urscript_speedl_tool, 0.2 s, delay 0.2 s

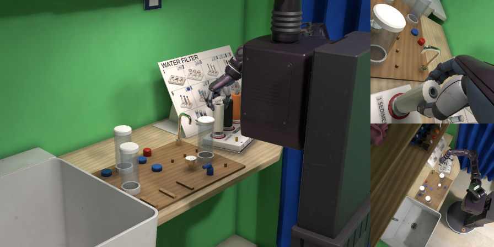R 116 586 1670, -1 100 0, -99 0 -16, 31, tips 13 16 104, 21 59 105, 5 60 105, -9 36 47, -19 36 43. Base. Camera 733, 0 36 93, 100 0 0

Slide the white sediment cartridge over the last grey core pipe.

speedl(in_tool([0.001, -0.004, 0.004, 0.00, 0.00, 0.00]), a=5)
rq_move(203)
set_thumb([0.000, 0.000, 0.000])
set_index([0.000, 0.000, 0.000])
set_middle([0.000, 0.000, 0.000])
set_ring([0.000, 0.000, 0.000])
set_little([0.000, 0.000, 0.000])
set_base([0.000, 0.000, 0.00])
